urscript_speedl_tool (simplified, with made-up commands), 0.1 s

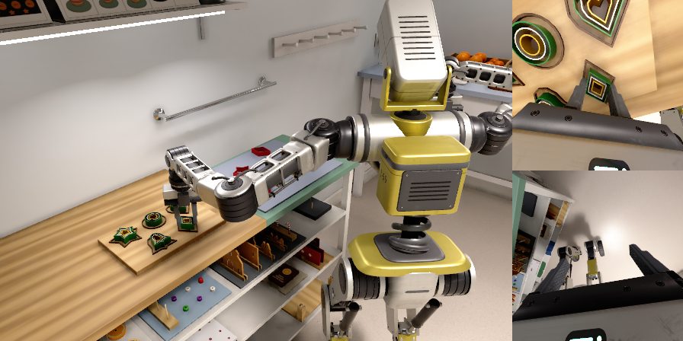R 594 521 1258, 0 100 0, 100 0 3, 110. L -226 686 991, 0 100 1, 98 0 19, 37. Base. Camera 722, -1 47 88, 100 3 0

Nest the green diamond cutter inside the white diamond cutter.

right: speedl(in_tool([0.000, 0.000, 0.000, 0.00, 0.00, 0.00]), a=5)
right: rq_move(0)
left: speedl(in_tool([0.000, -0.001, -0.007, 0.00, 0.00, 0.00]), a=5)
left: rq_move(145)
set_base([0.000, 0.000, 0.00])
